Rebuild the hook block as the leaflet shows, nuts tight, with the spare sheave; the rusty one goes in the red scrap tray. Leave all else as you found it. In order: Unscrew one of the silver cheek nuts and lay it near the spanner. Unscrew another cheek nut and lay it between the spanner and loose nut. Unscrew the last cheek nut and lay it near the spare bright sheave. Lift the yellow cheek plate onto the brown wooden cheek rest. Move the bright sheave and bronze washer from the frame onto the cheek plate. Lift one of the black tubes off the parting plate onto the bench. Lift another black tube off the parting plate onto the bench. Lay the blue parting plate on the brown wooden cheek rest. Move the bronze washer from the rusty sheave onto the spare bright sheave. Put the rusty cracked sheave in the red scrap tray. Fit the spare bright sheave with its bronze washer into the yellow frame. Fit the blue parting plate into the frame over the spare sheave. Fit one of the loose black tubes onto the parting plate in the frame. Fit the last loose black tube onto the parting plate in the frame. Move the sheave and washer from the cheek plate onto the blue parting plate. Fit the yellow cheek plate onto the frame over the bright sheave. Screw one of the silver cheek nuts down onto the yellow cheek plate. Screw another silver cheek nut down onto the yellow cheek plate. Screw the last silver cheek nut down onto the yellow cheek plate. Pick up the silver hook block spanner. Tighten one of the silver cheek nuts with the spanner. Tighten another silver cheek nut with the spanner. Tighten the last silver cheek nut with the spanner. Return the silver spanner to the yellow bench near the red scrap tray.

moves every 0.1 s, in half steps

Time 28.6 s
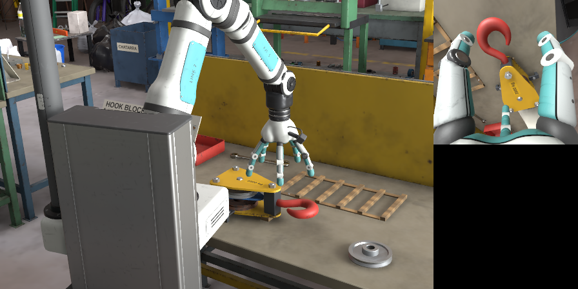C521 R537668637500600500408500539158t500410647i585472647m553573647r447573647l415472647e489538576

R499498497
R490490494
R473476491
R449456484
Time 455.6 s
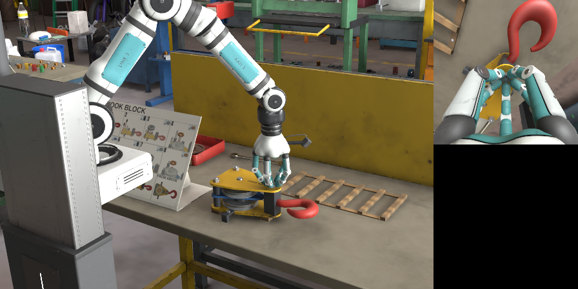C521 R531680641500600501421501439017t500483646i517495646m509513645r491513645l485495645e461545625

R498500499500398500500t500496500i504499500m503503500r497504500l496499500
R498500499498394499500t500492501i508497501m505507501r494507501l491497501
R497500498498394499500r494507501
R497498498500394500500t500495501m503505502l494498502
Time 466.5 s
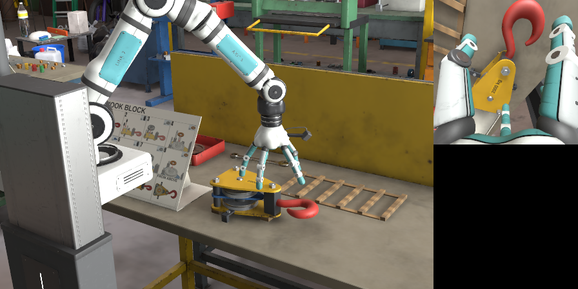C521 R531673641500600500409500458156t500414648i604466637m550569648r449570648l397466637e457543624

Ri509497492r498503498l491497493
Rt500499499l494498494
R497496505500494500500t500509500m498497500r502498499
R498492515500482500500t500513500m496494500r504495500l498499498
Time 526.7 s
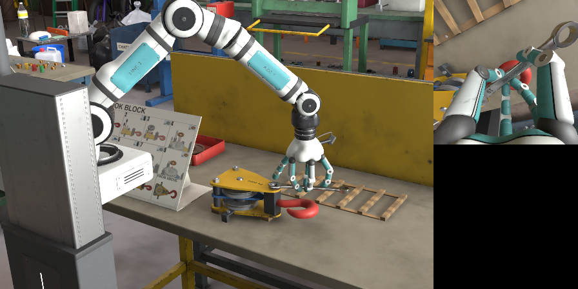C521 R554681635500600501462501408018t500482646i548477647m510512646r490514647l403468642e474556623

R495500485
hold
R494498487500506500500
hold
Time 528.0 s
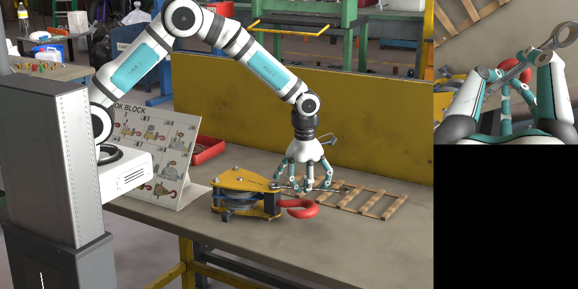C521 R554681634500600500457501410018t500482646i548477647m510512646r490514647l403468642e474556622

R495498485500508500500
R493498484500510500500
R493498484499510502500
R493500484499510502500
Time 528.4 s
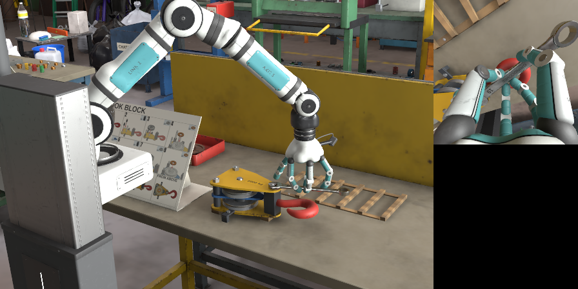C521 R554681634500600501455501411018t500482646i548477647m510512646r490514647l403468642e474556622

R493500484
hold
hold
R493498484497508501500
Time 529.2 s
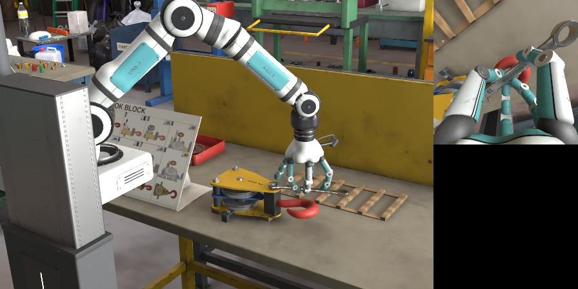C521 R553682633500600501451501413018t500482646i548477647m510512646r490514647l403468642e474556622

hold
hold
R492498486500508500500
R491498483500510500500
R491498483499510502500
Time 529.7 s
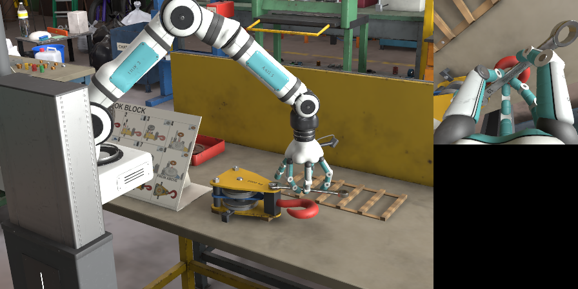C521 R553681633500600501449501414018t500482646i548476647m510512646r490514647l403468642e473555621

R491500483499510502500
hold
R492498486497508501500
hold
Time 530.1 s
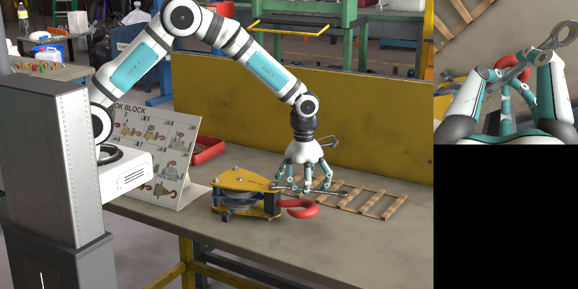C521 R553681632500600501447501415018t500482646i548476647m510512646r490514647l403468642e473555621

hold
R492500486499508502500
R491500483499510502500
R491498483499510502500
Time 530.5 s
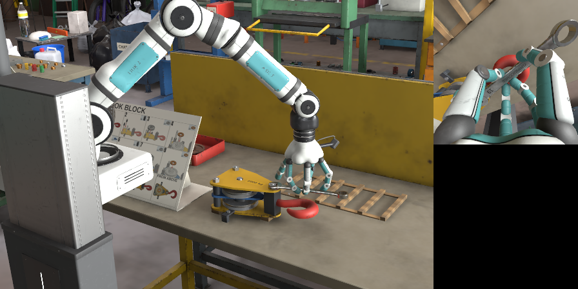C521 R553681632500600501446501416018t500482646i547476646m510512646r490514647l403468642e473555621

R491498483499510502500
hold
hold
hold
R490500485498508499500
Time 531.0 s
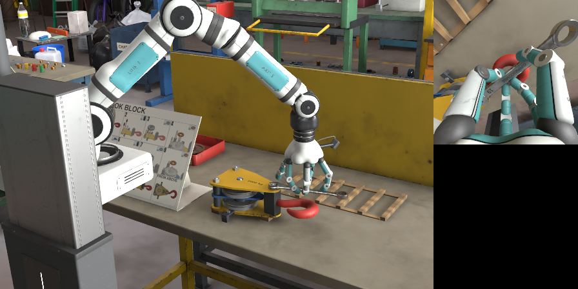C521 R553681632500600501444501417018t500482646i547476646m510512646r490514647l403468642e473555621

R490500485498510499500
R491498483499512502500
R490498482
R490498485499508502500
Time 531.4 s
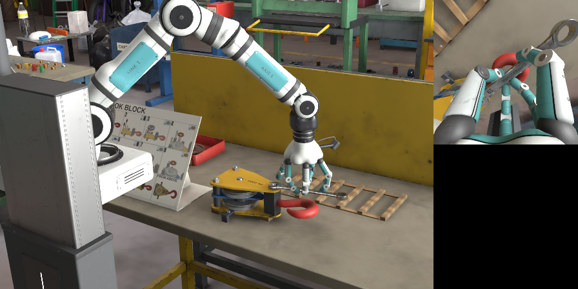C521 R553681631500600501442501419018t500482647i547476646m510512646r490514647l403468642e473555621

hold
hold
R490500485499508502500
R490500482499510502500
R490498482497512501500
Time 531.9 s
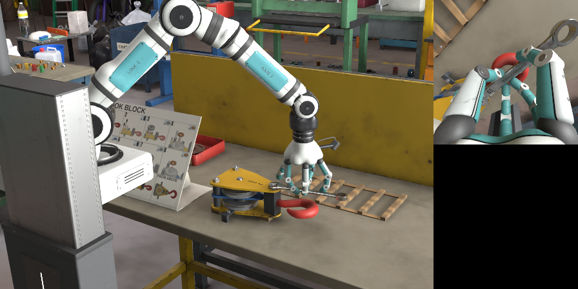C521 R552682631500600501441501419018t500482647i547476646m510512646r490514647l403468642e473555620

R489498484497512501500
hold
hold
hold
R490500485499508502500
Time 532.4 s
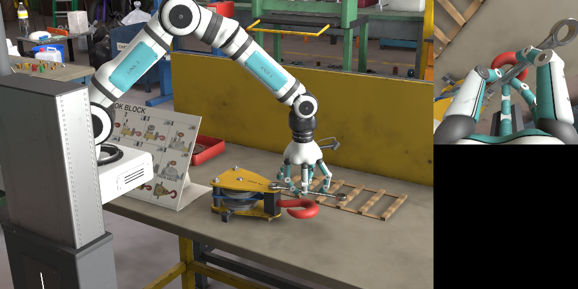C521 R552681630501600501438501421018t500482647i547475646m510511646r490514647l403468642e473554620

R489500484499510502500
R490498482499512502500
R490498482499512502500
R489500484
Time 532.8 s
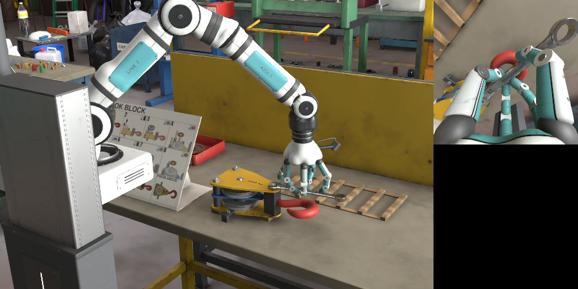C521 R552681630501600501436501424018t500482647i547475646m510511646r490514647l403468642e473554620

hold
hold
R490500485499508502500
R489500484499510502500
hold
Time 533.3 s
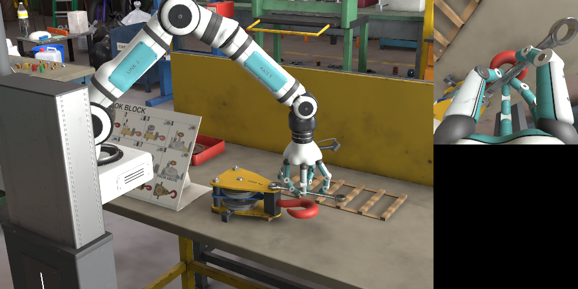C521 R552681629501600501435501424018t500482647i547475646m510511646r490514647l403468642e472554620

R487498483499510502500
hold
hold
hold
R489500484496508502500
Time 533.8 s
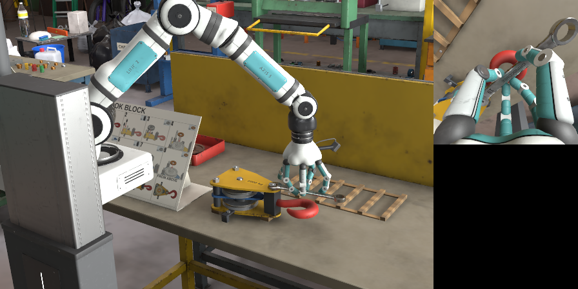C521 R552681629501600501434502425018t500482647i547475646m510511645r490514647l403468642e472554620

R489500484496510502500
R489500484499510502500
R487500483499510502500
R487500483499510502500
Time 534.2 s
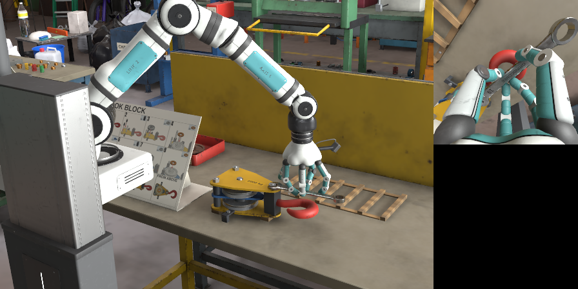C521 R551681629501600501432501427018t500482647i547475646m510511645r490514647l403468642e472554620

hold
hold
R490500489499498502500
R493500491499490502500
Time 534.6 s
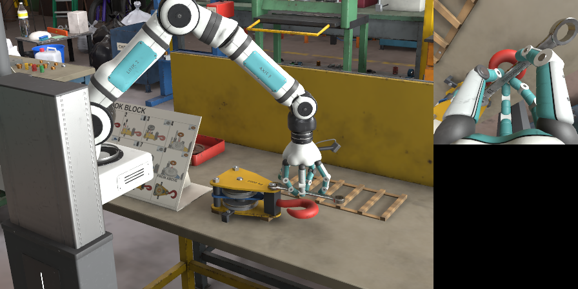C521 R551681629501600501433501426018t500482647i547475646m510511645r490514647l403468642e472554620

R495500492499486502500
R496500495497484501500
R497500498497484501500
R497500498499486502500
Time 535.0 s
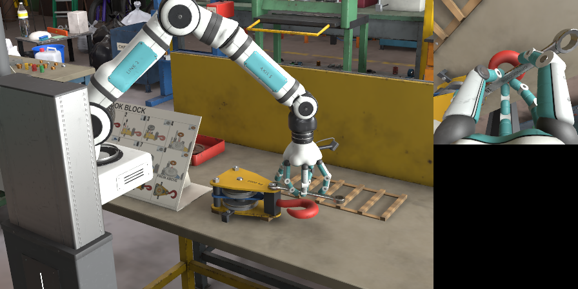C521 R552682629500600501444501417018t500482646i548482647m509513646r489513647l403468642e473554620

R497500501499486502500
R499500502500486500500
R499498502500492500500
R497498501m502489496
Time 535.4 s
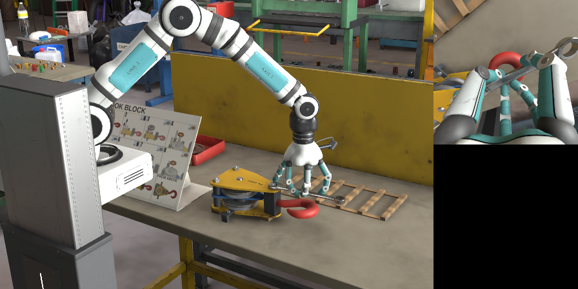C521 R552682629500600501452500413018t500484646i549487647m507515646r488513647l403468642e473555620

hold
Rt500515491i497507499r502489495
Rt500501500i523497502m501498500r504498499l484495488
Rt500507497i560478486m498493497r507494496l488497491
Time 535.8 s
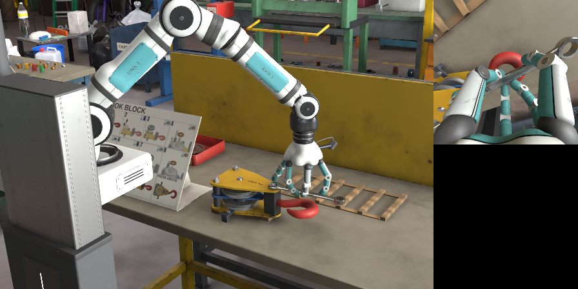C521 R552682629499600500452500412019t500483647i559485649m508515646r489514647l396466637e473555620

Rt500513492i552480489m495488493r510489492l496499497
Rt500517489i527487491m493487492r508487491l505502504
Rt500518489i500498500m494488493r506488493
R500496500t500507496r506493495l506502504
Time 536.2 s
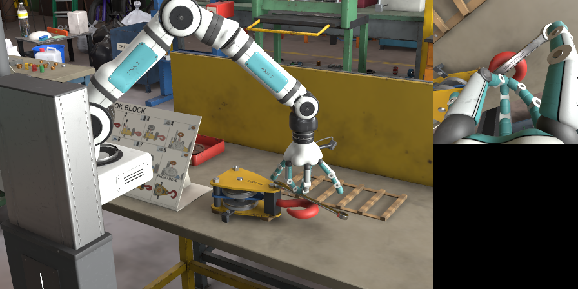C521 R552682629500600500451500413000t500495639i598468640m506506642r493505642l398467638e473555620

R503498499500498500500t500503499i495501503l506502504
R507500497t500489507i516495488m503506505r498507504l489496491
R509500496t500493507m501504505r500504505
R512498496t500495506m500502504r501503504
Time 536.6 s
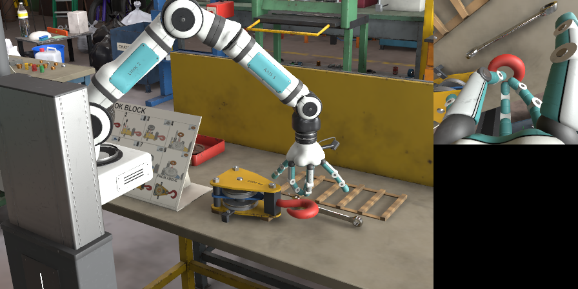C521 R554682629499600500452500412009t500487646i609465632m508510646r492510646l390464632e474556620

R512496496t500502502m498498501r502498501
R512494496t500505500m496496500r504495500
R510492495t500506500m496495501r504495501l499500499
Rt500506500m495494502r505494502
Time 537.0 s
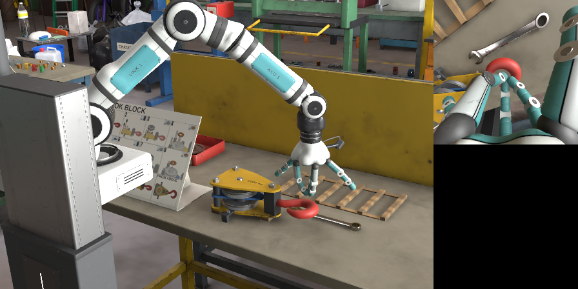C521 R557681628499600500452500412002t500492647i612464629m507507649r493507649l388463630e476557620

Rt500504498m494494499r506494499
R498498499t500510494i498501502m490489494r510489494l502501501
Rt500512493i494502505m489488493r511488493l506502505
Rt500505498m494495497r506495497l509503507
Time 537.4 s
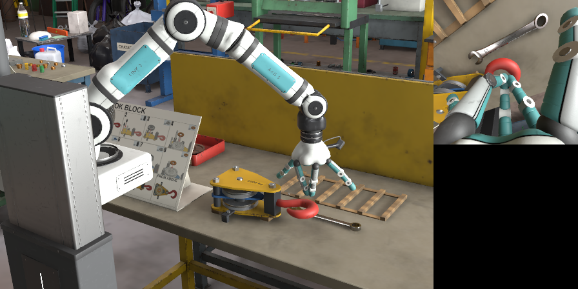C521 R557681628499600500452500412000t500494647i609465632m506504650r494504650l395466636e476558620

Rt500504498i494502505m494496497l504501503
Rt500504498i495501504l498500499
Rr506496497l494498495
Rt500505497i497501503m495497498l493498495
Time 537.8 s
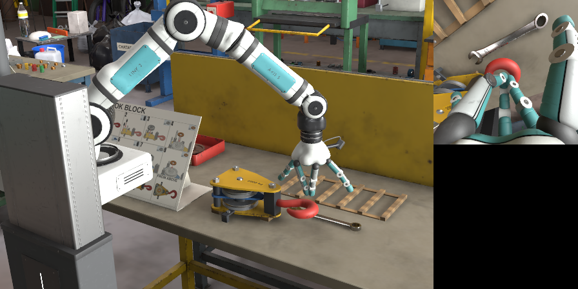C521 R557681628499600500452500412000t500492648i604466636m506503650r493503650l398467638e476558620

Ri499500501
Rt500504497m495498498r506496497l495498496
Rt500505497m495497497
hold
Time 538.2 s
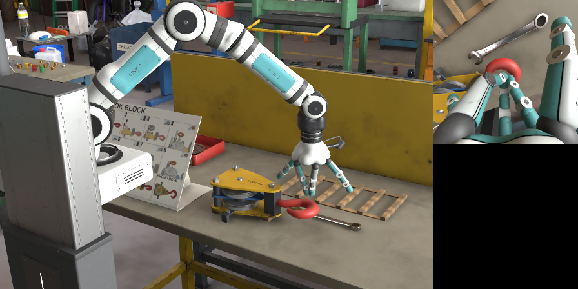C521 R557681628499600500452500412000t500492647i603466637m506503650r493503650l393465635e476558620

R497498501t500505497i499501500
R495498501i499501501l501500500 B500499500
R493498503t500505497r505496497 B499498500
Rt500505497m496498498 B499497500
R495498504m496499498l504502503 B499497500
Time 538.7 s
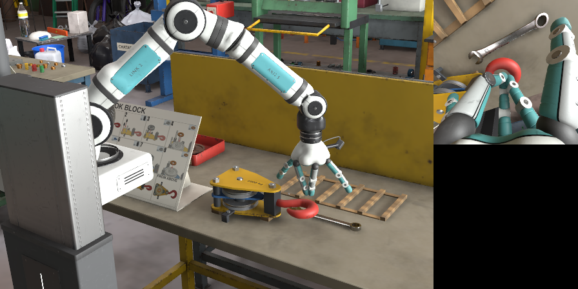C521 R557681628499600500452500412000t500492647i602467638m505502649r493503650l394465635e476557620

R494498506t500505497m496499498 B499496500
R490498508t500504497m496499498 B499496500
R490496508m496499498 B499495500
R490496508m496500498 B498494500
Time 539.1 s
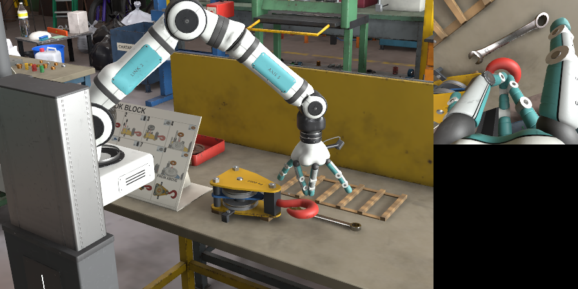C521 R557681628499600500452500412000t500491647i602467638m505502649r493502650l398467638e477557619

R489498510m496500498 B498493500
R489498510m496500498 B498493500
R490498513m496500498 B498493500
R487498513m496500498 B498492500
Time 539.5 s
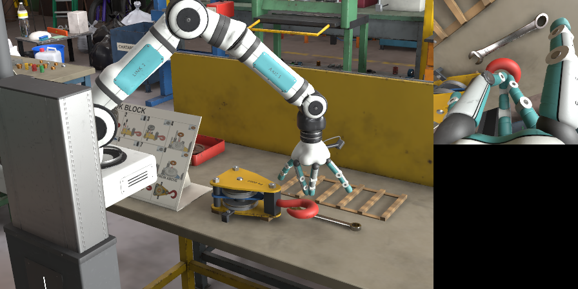C521 R557681628499600500452500412000t500491647i602467638m505502649r493502650l398467638e478556618

R485498514m496501498r505497497 B497491500
R486498515t500504497m497501498 B497490500
R484498516r504497498 B497490500
R485498517 B497489500
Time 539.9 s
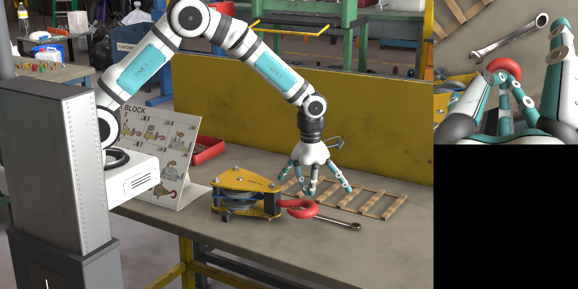C521 R557681628499600500452500412000t500492646i602467638m506503650r493503650l398467638e479555616

R484498519 B497489500
R483498518t500503499 B497488500
R481498519 B496488500
R483498520 B496487500
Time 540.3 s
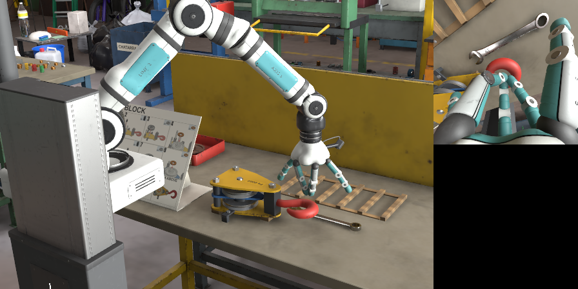C521 R557681629500600500452500412000t500492646i602467638m506504649r493503650l398467638e480553613

R480496521 B496487500
R480498521 B496486500
R481498524m495498498 B496486500
R481498524 B496486500
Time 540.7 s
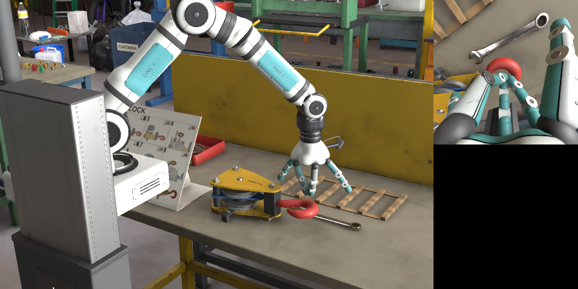C521 R557681628500600500452500412000t500492646i602467638m506505649r493503650l398467638e482552610

R479498523 B496485500
R478498524r505496497 B496485500
R478498524 B495484500
R478498524 B495484500
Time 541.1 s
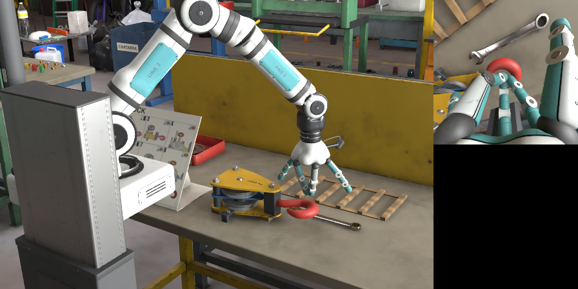C521 R557681629500600500452500412000t500492646i602467638m506505649r493503650l398467638e484551607

R478498524 B495484500
R477498526 B496484500
R476498528 B495484500
R477498526 B495483500
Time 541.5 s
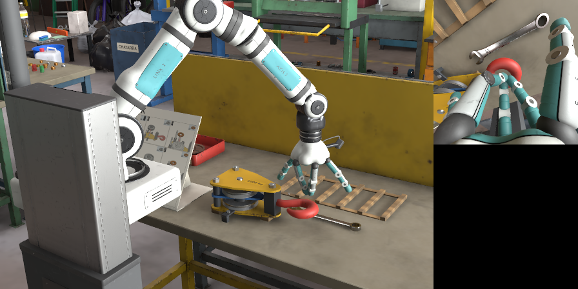C521 R557681629499600500452500412000t500492646i602467638m506505649r493503650l398467638e486550604

R477498526 B495483500
R477498526 B495483500
R477500526 B495483500
R477498526 B495483500
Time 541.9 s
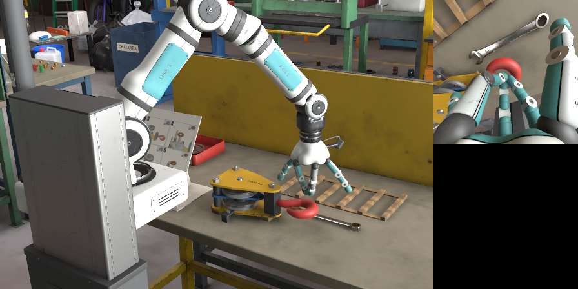C521 R557681629500600500452500412000t500492646i602467638m506505649r493503650l398467638e488549600

R477498526 B495483500
R476498528 B495483500
R476498528 B495483500
R477498526 B495483499
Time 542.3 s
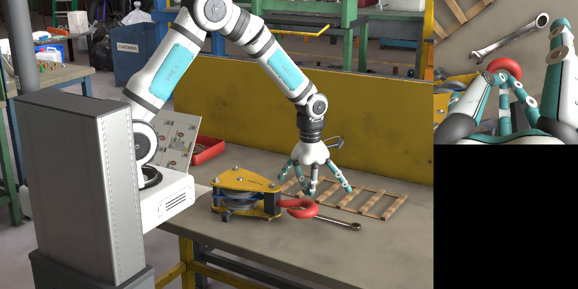C521 R557681629500600500452500412000t500492646i602467638m506505649r493503650l398467638e491548597

R477498526 B495483500
R477498526 B495483500
R477498526 B495483500
R478498524 B496484500
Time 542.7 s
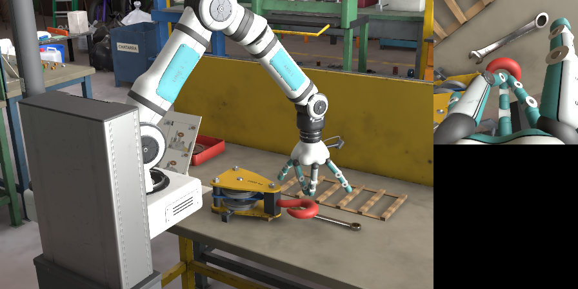C521 R557681628500600500452500412000t500492646i602467638m506505649r493503650l398467638e493547593

R478498524 B496484500
R479500527 B495484500
R478500524 B495484500
R479498523 B495484500
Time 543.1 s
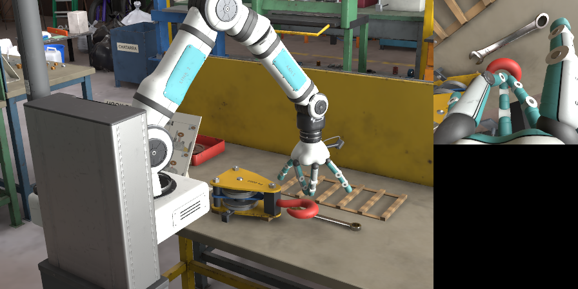C521 R557681628500600500452500412000t500492646i602467638m506505649r493503650l398467638e496547590

R481498524 B496485500
R481498524 B496485500
R479498523 B496485500
R480498521 B496486500
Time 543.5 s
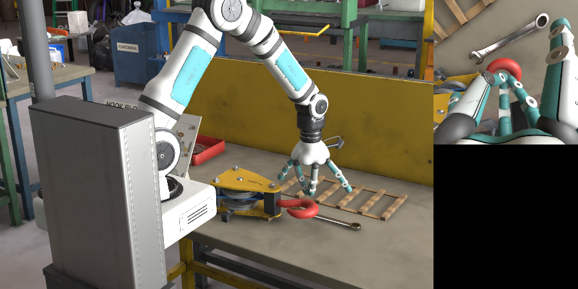C521 R557681629500600500452500412000t500492646i602467638m506505649r493503650l398467638e498547586

R481498519 B496487500
R482498522 B496487500
R483498520 B496487500
R484498519 B496487500
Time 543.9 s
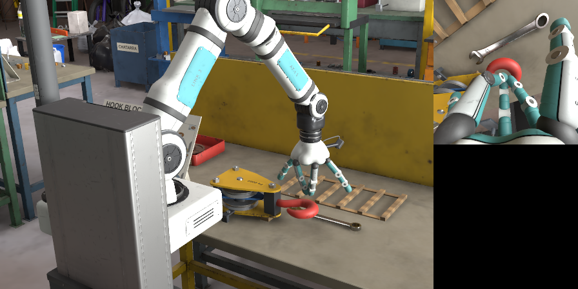C521 R557681629500600500452500412000t500492646i602467638m506505649r493503650l398467638e500547584

R485498517t500503498m496498498 B496488500
R485498517 B497488500
R485498517t500503499r504496498 B497489500
R486500515 B497490500
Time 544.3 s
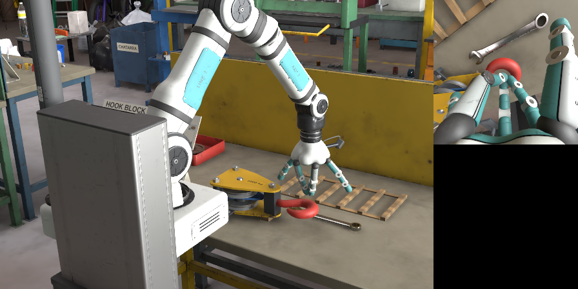C521 R557681628500600500452500412000t500492646i602467638m506505649r493503650l398467638e502547581

R486500515 B497491500
R487498513 B498491500
R488498512 B498491500
R489498510 B498492500
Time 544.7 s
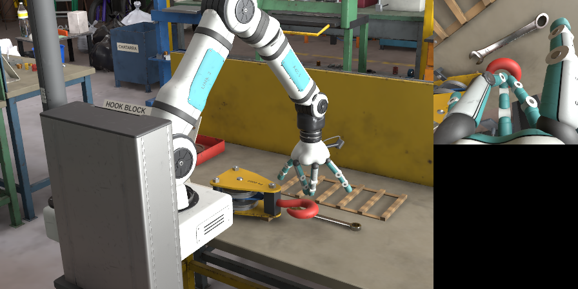C521 R557681629500600500452500412000t500492646i602467638m506505649r493503650l398467638e504547579

R489498510 B497493500
R490498508 B498493500
R491498507 B498494500
R495500509m495498498 B499495500
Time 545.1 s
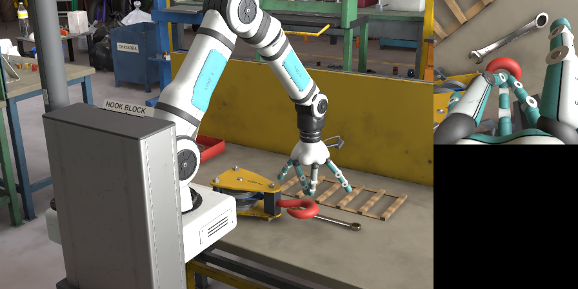C521 R557681628500600500452500412000t500492646i602467638m506505649r493503650l398467638e505547578

R493498508 B499495500
R494498506 B499496500
R496498502 B499497500
R495498501 B499497500
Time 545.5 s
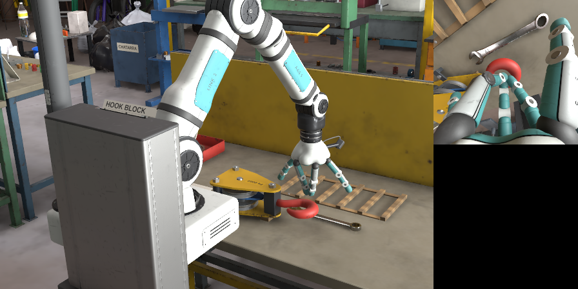C521 R557681629499600500452500412000t500492646i602467638m506505649r493503650l398467638e505547577

hold
R498498499
hold
hold
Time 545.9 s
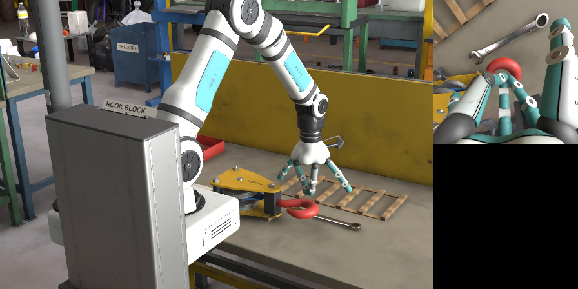C521 R557681629500600500452500412000t500492646i602467638m506505649r493503650l398467638e506547577

Rr504497497
hold
hold
R516490496500502500500t500502498i500500499m496499499r502498498l499500499
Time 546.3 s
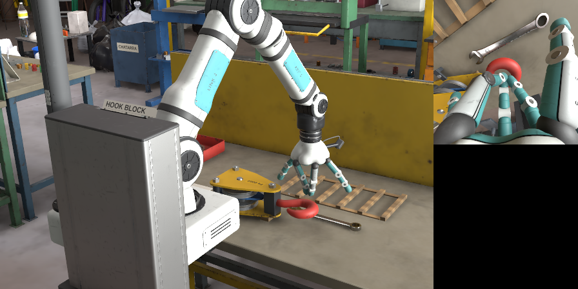C521 R557681629499600500452500412000t500492647i602467638m506505649r493502650l398467638e506547577

R540484491500506500500t500494499i504498497m501506500r497505500l495498496
R571500487500512500500t500485500i509497493m507514499r491514500l491497493
R594522484500514500500t500483500i510497492m510517499r488518499l491497493
R596546483500514500500i507498494m509515499r490518500l493498494
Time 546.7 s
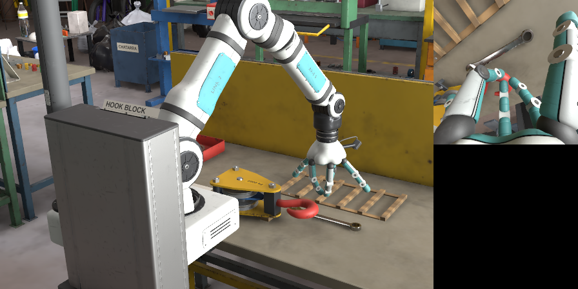C521 R571682627499600500446500416020t500480646i609465633m510514648r488510649l391465632e513551577

R582560484501512498500t500495500m505507499r496510498
R551558489499508497500l498499498
R524544496r501501498
R505524499t500501500m500499499r501500499
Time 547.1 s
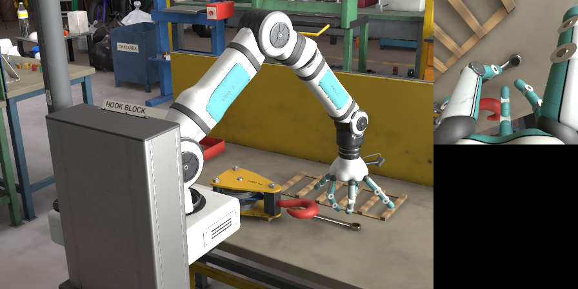C521 R583694624499600499441499419035t500474646i613464629m515521647r484519647l387463629e523561580

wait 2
Rr501500500
Rt500501500m500499500
Rr501500500
hold
